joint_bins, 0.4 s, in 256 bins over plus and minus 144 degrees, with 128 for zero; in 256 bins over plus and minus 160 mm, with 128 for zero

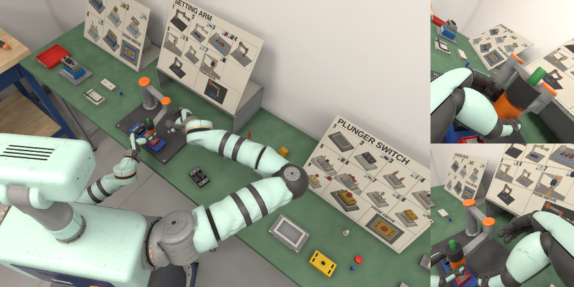R joints 75 77 -68 131 67 -50 122, 455 -107 235, 6 67 -74, 100 -8 0, 57, tips 12 5 104, 20 74 105, 6 74 105. L joints 15 8 -43 106 -39 -62 167, 495 7 109, 77 -63 -9, -64 -77 0, 29, tips 13 -19 105, 21 -60 106, 5 -60 106. Torso joints 322. Base. Camera -136 -354 1089, 53 9 -85, 16 -99 0

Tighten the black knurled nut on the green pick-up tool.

128 128 128 128 128 128 128 178 128 128 128 128 128 128 128 128 128 128 128 128 128 128 128 128 131 128 135 128 128 120 128 128 121 128 128 128 128 128
